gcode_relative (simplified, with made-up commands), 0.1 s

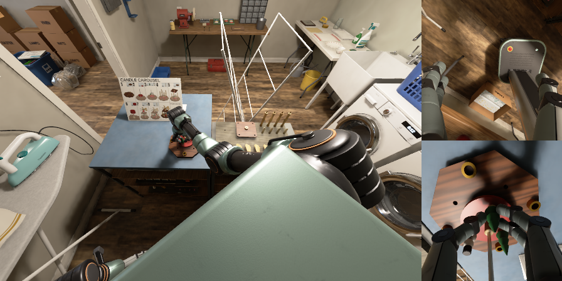R 611 -211 884, 9 -1 -100, 79 61 7, 13, tips 0 -15 146, 12 15 147, -12 14 147. L 226 256 924, 0 4 -100, -3 -100 -4, 126, tips 0 75 145, 12 -74 147, -12 -74 147. Base. Camera 110 -44 1597, 45 -35 -82, -61 -79 0

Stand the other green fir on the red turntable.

T1 G91 G1 X0.4 Y0.1 Z-1.1 A0.0 B0.0 C0.0 S0.0
